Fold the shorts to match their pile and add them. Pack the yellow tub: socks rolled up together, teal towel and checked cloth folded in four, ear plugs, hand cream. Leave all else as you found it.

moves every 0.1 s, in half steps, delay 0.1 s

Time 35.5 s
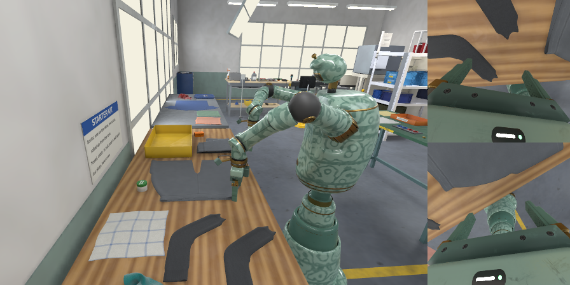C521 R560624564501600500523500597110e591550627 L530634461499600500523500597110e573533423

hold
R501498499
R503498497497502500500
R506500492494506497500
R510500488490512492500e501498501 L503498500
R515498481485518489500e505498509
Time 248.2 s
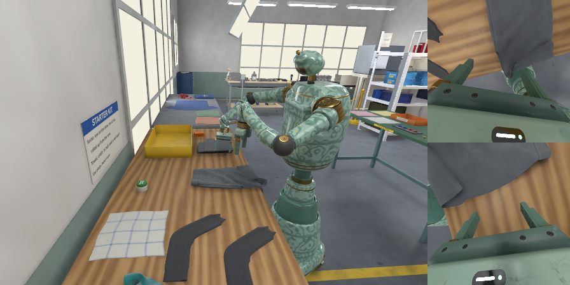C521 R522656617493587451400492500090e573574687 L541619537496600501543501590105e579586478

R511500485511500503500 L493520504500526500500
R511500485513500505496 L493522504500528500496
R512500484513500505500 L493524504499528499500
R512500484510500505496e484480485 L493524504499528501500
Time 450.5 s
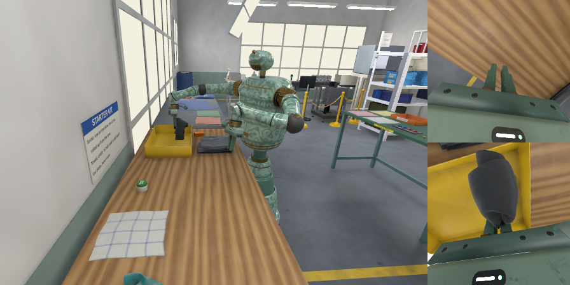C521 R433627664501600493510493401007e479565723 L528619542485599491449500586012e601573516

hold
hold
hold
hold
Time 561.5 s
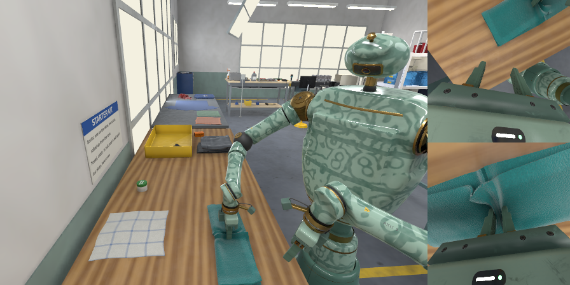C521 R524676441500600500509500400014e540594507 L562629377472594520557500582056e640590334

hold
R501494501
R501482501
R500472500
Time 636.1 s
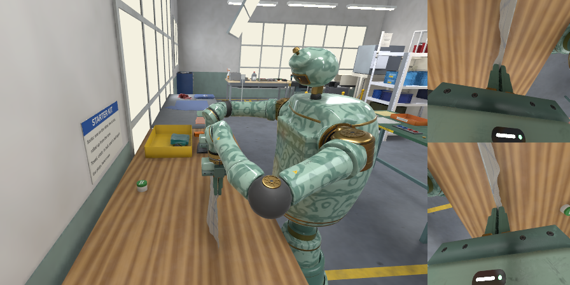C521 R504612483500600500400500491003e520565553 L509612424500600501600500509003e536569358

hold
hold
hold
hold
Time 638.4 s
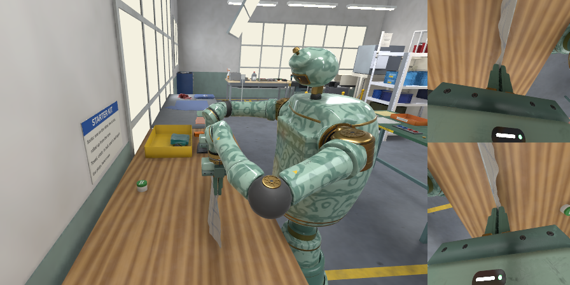C521 R504612483500600500400500491003e520565553 L509612424500600501600500509003e536569358

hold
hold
R494510500 L494510500
R490518498 L490520501
R487522498 L487522501497500500500
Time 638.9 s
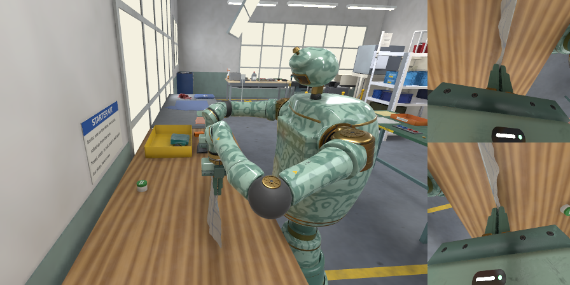C521 R503613482500600500400500491003e520566553 L509612424500600501600500509003e536570358

R486520499 L486520499
R485516498 L483518499
R482514498 L482514498
R479512498e499518490 L479512498
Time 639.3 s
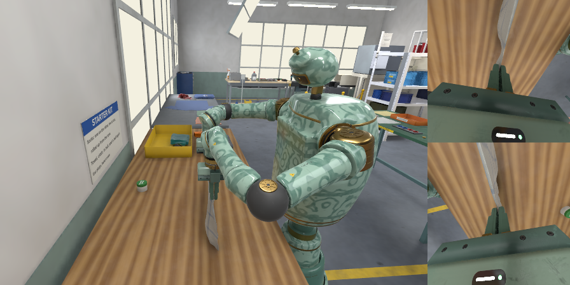C521 R500617482501600500400501491003e520569552 L505617424500600499600500509003e536573360

R476510498 L476510498
R475510499 L475510499
R473510497 L475510499
R473512497 L473512497
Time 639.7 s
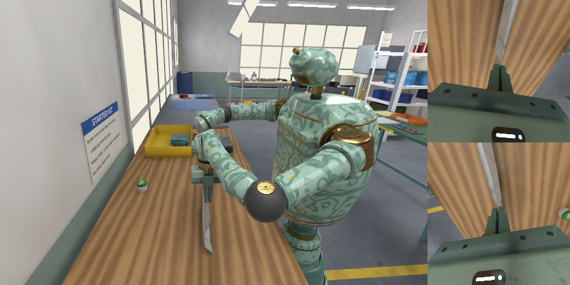C521 R495620482501600500400501491003e519572549 L500620423501600499600499509003e535575362

R473514497500500503500 L473514497500500503500e499520511
R473514497 L475514499
R475516499500500503500 L473516497500500503500
R475518499500500503500 L473516497501500504500
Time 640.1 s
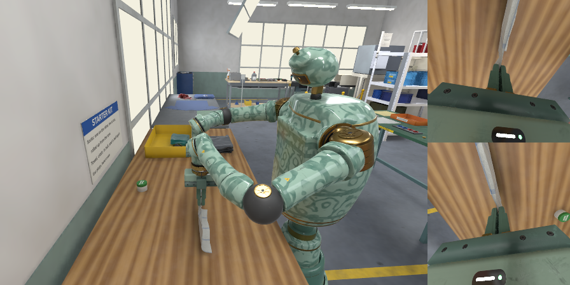C521 R489623481500600500400500491003e519574547 L494623423500600499600500509003e535578364

R473518497500500503500 L475518499500500506500
R473516497500500506500 L473518497
R475518499 L473520497498500504500
R475522499500500506500 L475520499500500506500
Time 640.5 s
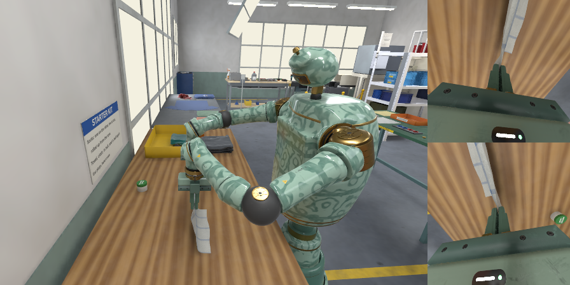C521 R483627480498600500400498491003e519577544 L488627422498600499600502509003e534581367

R476522498498500507500 L475520499501500507500
R476520498498500507500 L476520498501500507500
R476522498500500506500 L477522499498500507500
R476522498500500506500 L477522499498500507500
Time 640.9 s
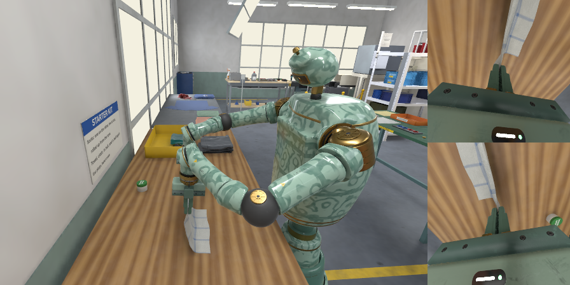C521 R477632480494600499401494491003e519581542 L482632422494600499599506509003e535585369

R477524499500500508500 L476524498501500507500
R479522498500500508500 L479522498501502507500
R479522498500500506500 L480522499498502507500
R480522499500502506500 L480522499498500507500
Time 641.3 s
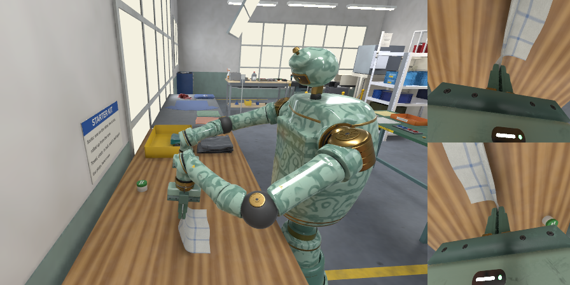C521 R472638479489599499401489491003e519584540 L477637421489599499599511509003e535588372

R480522499498502507500 L479522498500500506500
R482520498498500507500 L482520498500500506500
R482520498500500506500 L483520499501500507500
R483520499500500506500 L483520499500500508500
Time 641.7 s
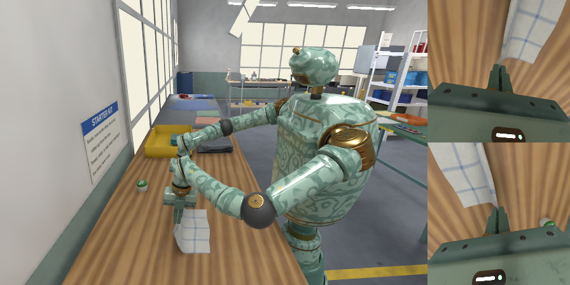C521 R468643479485599499401485492003e520587537 L473642421486599498599514509003e535591374

R483520499498500507500 L483520496498500507500
R485520498498500507500 L485520498500500506500
R485522498500500506500 L484520501500500506500
R486520499500500506500 L486520499500500506500
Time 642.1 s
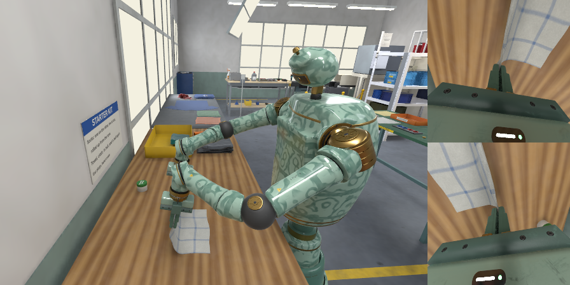C521 R464647479481598498402481492003e520589535 L469647420481598498598519509003e536593376

R486518499500500506500 L485520498500500506500
R486520499500500506500 L486520499500500506500
R487520498500500506500 L487518498500500506500
L493510498
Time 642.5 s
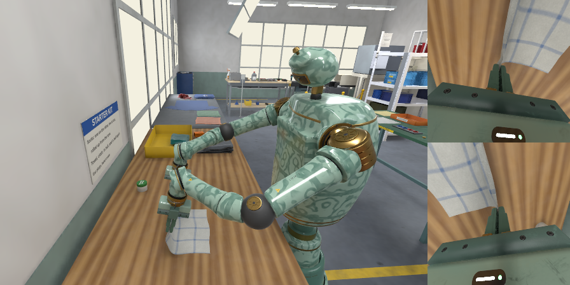C521 R460652478478597498403478492003e521591533 L465652420478597497597522509003e536595378

R499502501
hold
hold
hold
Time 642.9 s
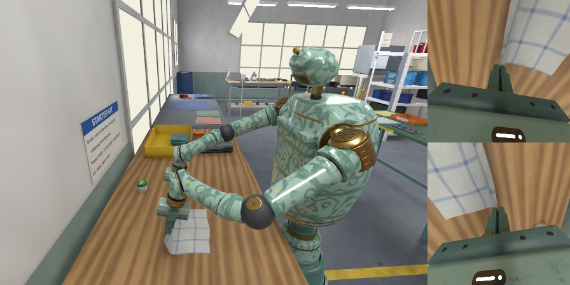C521 R459654478476597498403476492003e521592533 L464653420476597497597524508003e536595379

R510498502500500506500 L510500502500500506500
R520498501499500511500 L520500504499500511500
R524498502499500514500 L524500505499500514500
R524500502498500515500 L522500504499500514500
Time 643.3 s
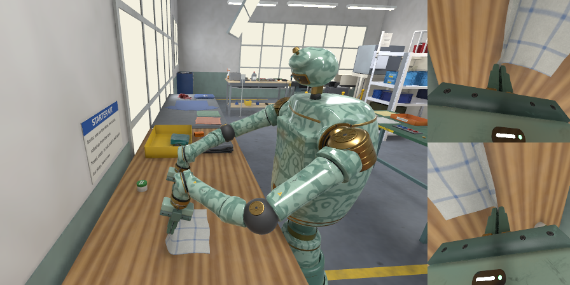C521 R462654479471596498405471492003e522593536 L467653420471596497595529508003e538597376

R524502502498500515500 L522500504499500514500
R524500502499500514500 L522500504499500514500
R524500502499500514500 L522502504498500515500
R525500501498498515500 L522502504499500517500
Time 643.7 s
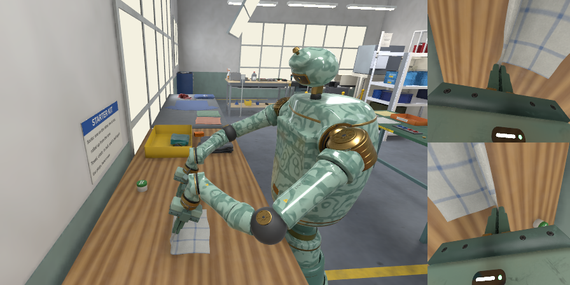C521 R467654479460592497409460492003e526596542 L471653421460592496591540508003e542600371

R525504501498498515500 L522504504501500516500
R524504502498500515500 L524504502499500514500
R525508501498500515500 L524508502499500514500
R527510503499500514500 L524512502499500514500
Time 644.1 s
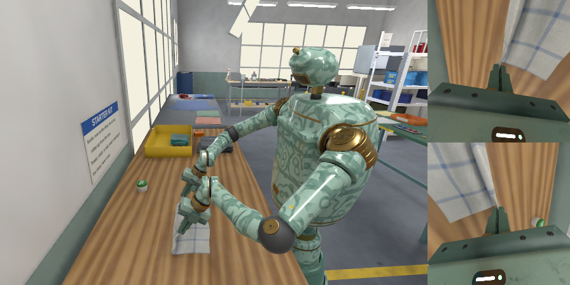C521 R472655480450586495414449492003e529599547 L476654422450586495586550508003e547603367

R527514503499500514500 L524514502499500514500
R524518502499500514500 L522516504499500514500
R524518502498500515500 L521518502498500515500
R524518502498500515500 L523520501498500515500
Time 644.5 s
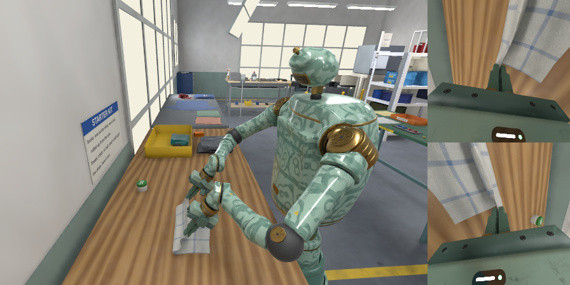C521 R478658480441580494420440492003e534603551 L481658422441580495580560507003e552607365

R524520502499502514500 L524520502499500514500
R523520501499502511500 L521518502501500513500
R521520502500500508500 L520518501500500508500
R521520502500500508500 L520520501498500507500
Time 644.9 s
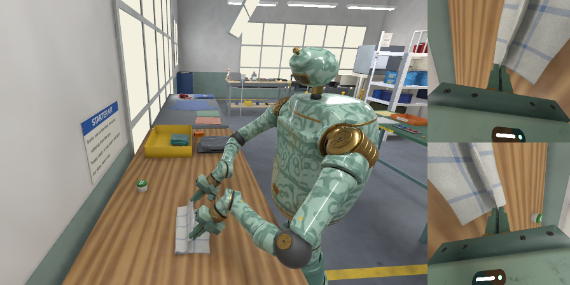C521 R483662481433574494426433494003e539607552 L486662423433574494574567507003e557611363

R520518501498500507500 L518518502498500507500
R520518501500500506500 L518518502500500506500
R518520502500500506500 L517520501500500506500
R515520502500500506500 L517520501500500506500
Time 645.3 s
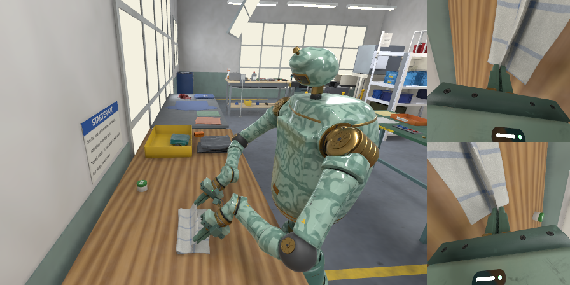C521 R487667481430571494429429494003e542610553 L490666423430571493570571507003e560614363

R515520502500500506500 L515518502500500506500
R515518502 L515520502
R515520502500500503500 L515520502500500503500
R514518501500500506500 L513518502500500506500
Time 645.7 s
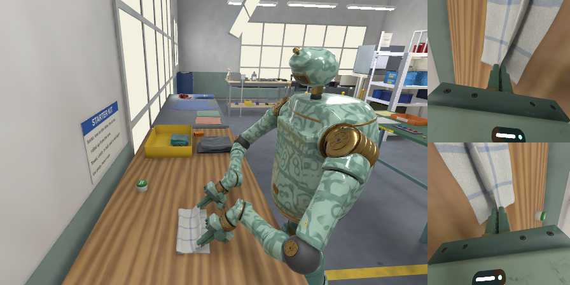C521 R490671481427568493432427494003e545613553 L493671423427568493568573506003e563616364

R508510500 L508510500
hold
hold
L500500500
hold
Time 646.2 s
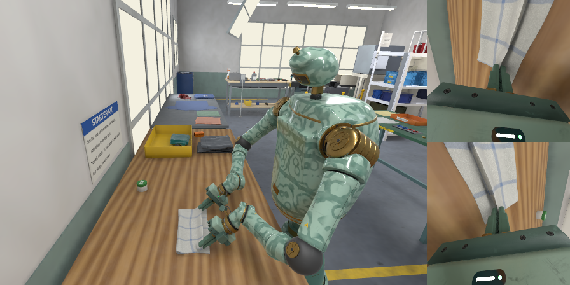C521 R491673481426567493434426494003e547614553 L494673424426567493566574506003e565617364

hold
R500500500
R500500500501500499510 L501498499500500500510
R500496500 L500496500
R500492500500500500504 L500492500500500500504
R508494500 L508492500
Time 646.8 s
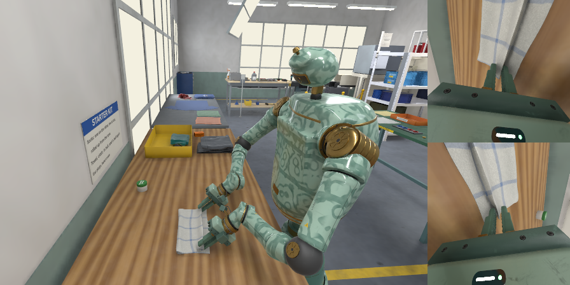C521 R491673481426567493433426494013e547614553 L494672423426567493567574506013e565617364

R521496502 L520496501
R530498503 L530498503
R532498503e510502508 L535498503
R537498502 L537496504
